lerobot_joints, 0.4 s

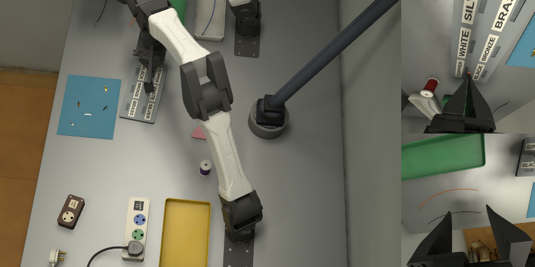R joints 1 28 72 84 91 -1, 398 -297 114, -6 -1 -100, -4 100 -1, 75. L joints 58 47 57 64 81 -37, 313 -110 33, -2 -25 -97, 99 -11 1, 3. Camera 231 863 1491, -4 -48 -88, -99 -7 8
{"right_j1.pos": 1.1, "right_j2.pos": 28.2, "right_j3.pos": 71.6, "right_j4.pos": 83.7, "right_j5.pos": 90.8, "right_j6.pos": -1.4, "right_grip.pos": 100, "left_j1.pos": 58.4, "left_j2.pos": 47.2, "left_j3.pos": 57.4, "left_j4.pos": 63.8, "left_j5.pos": 81.5, "left_j6.pos": -36.9, "left_grip.pos": 4}

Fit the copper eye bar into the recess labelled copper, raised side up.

{"right_j1.pos": 1.1, "right_j2.pos": 28.2, "right_j3.pos": 71.6, "right_j4.pos": 83.7, "right_j5.pos": 90.8, "right_j6.pos": -1.4, "right_grip.pos": 100, "left_j1.pos": 58.9, "left_j2.pos": 47.2, "left_j3.pos": 58.6, "left_j4.pos": 62.5, "left_j5.pos": 81.5, "left_j6.pos": -36.8, "left_grip.pos": 3}
